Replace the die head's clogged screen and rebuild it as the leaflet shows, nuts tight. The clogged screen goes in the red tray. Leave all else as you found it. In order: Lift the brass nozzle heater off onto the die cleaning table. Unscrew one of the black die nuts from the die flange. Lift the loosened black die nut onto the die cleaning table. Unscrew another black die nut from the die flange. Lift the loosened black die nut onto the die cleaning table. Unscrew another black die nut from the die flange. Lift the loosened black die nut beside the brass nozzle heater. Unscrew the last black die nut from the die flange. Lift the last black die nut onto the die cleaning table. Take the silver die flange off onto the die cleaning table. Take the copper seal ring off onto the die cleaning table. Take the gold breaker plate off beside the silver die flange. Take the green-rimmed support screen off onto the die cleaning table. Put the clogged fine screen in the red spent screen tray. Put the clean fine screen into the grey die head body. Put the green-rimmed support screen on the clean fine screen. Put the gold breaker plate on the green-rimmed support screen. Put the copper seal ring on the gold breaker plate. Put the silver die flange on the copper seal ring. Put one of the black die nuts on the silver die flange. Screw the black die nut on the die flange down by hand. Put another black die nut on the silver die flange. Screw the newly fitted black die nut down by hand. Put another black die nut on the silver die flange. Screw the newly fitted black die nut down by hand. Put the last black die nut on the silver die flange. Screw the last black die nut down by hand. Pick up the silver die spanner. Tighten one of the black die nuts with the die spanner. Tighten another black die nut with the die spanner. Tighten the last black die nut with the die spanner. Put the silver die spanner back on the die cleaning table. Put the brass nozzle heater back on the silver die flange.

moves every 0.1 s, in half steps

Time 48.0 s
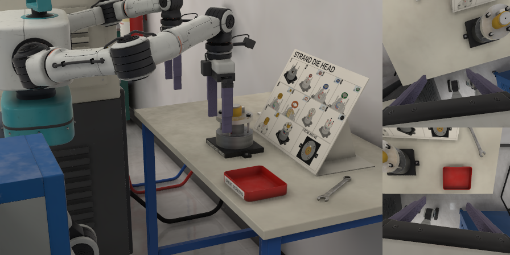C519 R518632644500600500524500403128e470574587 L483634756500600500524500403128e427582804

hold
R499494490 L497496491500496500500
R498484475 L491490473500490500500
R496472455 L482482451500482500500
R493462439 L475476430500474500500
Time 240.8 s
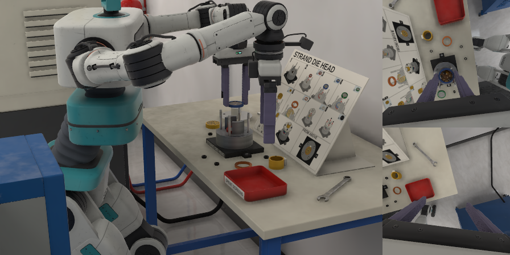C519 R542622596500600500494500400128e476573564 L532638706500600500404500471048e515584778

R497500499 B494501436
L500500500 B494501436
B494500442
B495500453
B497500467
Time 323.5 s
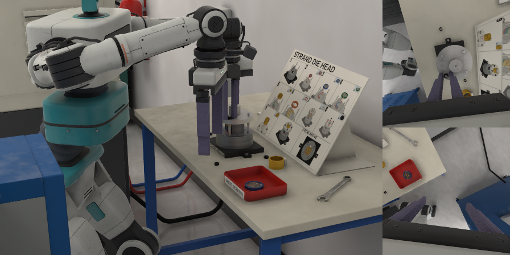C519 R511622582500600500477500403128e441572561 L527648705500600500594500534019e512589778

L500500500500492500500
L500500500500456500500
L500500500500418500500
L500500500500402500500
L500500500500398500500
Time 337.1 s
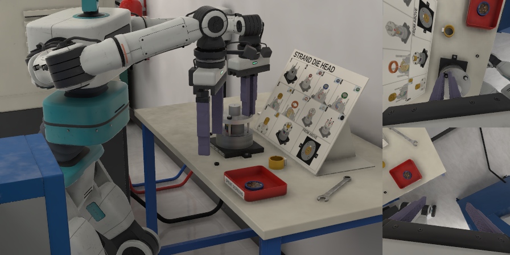C519 R511622582500600500477500403128e441572561 L542647711500600500416500446012e511589779

L500500500502614499500
L500500500500614500500e502498499
L500500500500614500500
L500500500500614500500
L500500500500616500500
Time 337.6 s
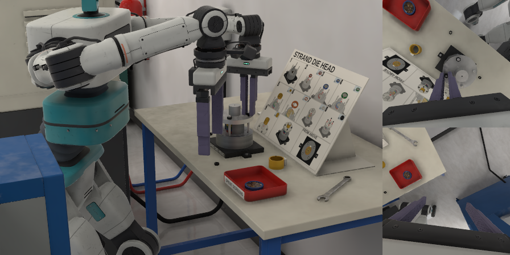C519 R511622582500600500477500403128e441572561 L542647711500600500413500550012e511589779

L500500500500616500500e501496502
L500500500500614500500
L500500500500614500500
L500500500500614500500
L500500500500614500500e501496502
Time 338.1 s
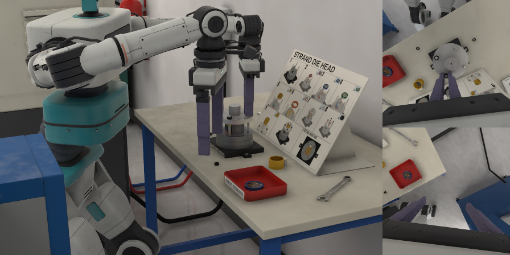C519 R511622582500600500477500403128e441572561 L542647711500600500505500600012e511589779

L500500500500614500500
L500500500500614500500
L500500500500608500500
L500500500500566500500
L500500500500522500500
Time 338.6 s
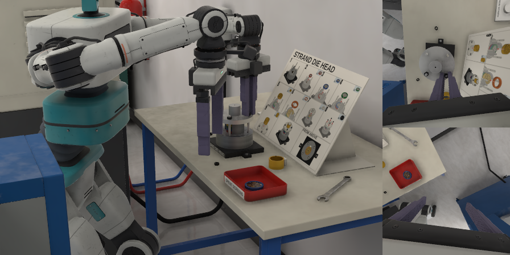C519 R511622582500600500477500403128e441572561 L542647711501600500584499555012e511589779

hold
hold
L500500500500500500510
L500500500500500500507
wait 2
L500500500500492500500
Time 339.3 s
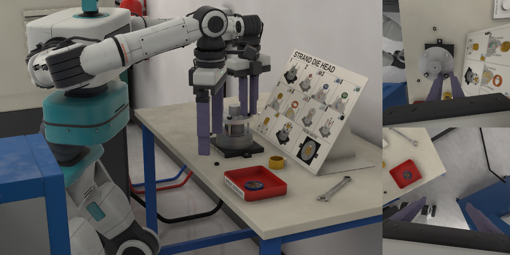C519 R511622582500600500477500403128e441572561 L542647711501600500585499553022e511589779

L500500500500452500500e501494502
L500500500500410500500
L500500500498390501500
L500500500498386501500e502498499
L500500500500386500500
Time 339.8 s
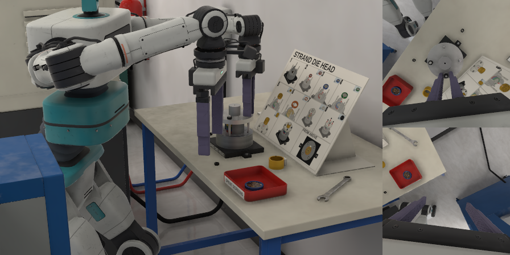C519 R511622582500600500477500403128e441572561 L542647711500600500521500598019e511589779

L500500500500386500500
L500500500500386500500
L500500500500386500500e502496499
L500500500500386500500
L500500500500386500500
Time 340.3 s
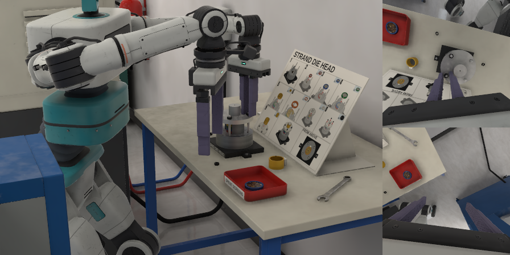C519 R511622582500600500477500403128e441572561 L542647711500600500423500564019e511589779

L500500500501388502500e502498499
L500500500500388500500
L500500500500386500500
L498500501500386500500
L500500500500386500500e501496502
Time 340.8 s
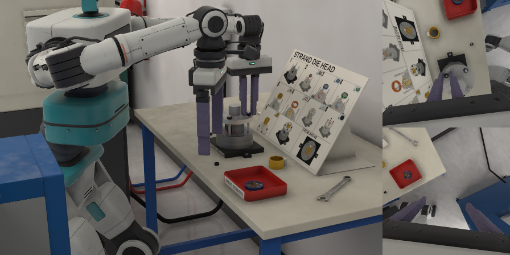C519 R511622582500600500477500403128e441572561 L542647711500600500408500462019e511589779

L500500500500386500500
L500500500500386500500
L500500500500386500500e501500502
L500500500498386501500
L500500500498386501500
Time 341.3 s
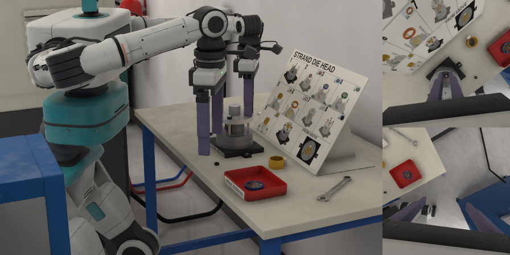C519 R511622582500600500477500403128e441572561 L542647711500600500492500400019e511589779

L500500500500386500500e502496499
L500500500500386500500
L500500500500388500500
L500500500500396500500e501498502
L500500500500434500500
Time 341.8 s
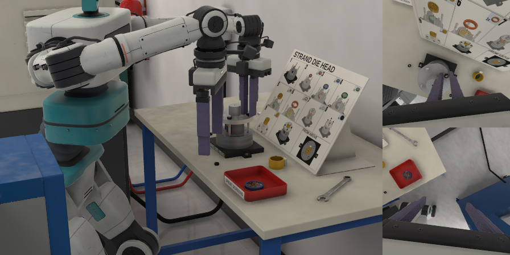C519 R511622582500600500477500403128e441572561 L542647711500600500583500444019e511588779

L500500500
hold
L500500500498500501500
hold
L500500500500500500481
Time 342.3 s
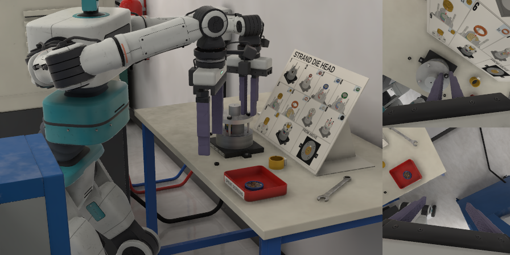C519 R511622582500600500477500403128e441572561 L542647711500600499588500453019e511588780

hold
hold
hold
L500500500500508500500
L500500500500548500500
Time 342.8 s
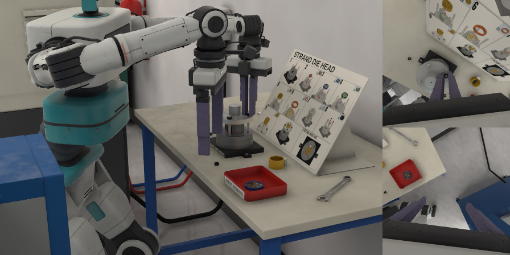C519 R511622582500600500477500403128e441572561 L542647711500600500587500451012e511588779

L500500500500592500500
L500500500500610500500e502498499
L500500500500614500500
L500500500500614500500
L500500500500614500500
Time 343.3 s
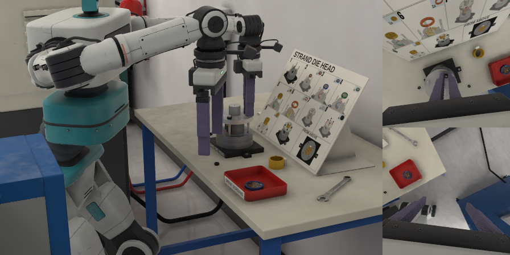C519 R511622582500600500477500403128e441572561 L542647711500600500506500400012e511589779

L500500500500614500500e502496499
L500500500500614500500
L500500500500612500500
L500500500499612498500
L500500500499614498500e501496502
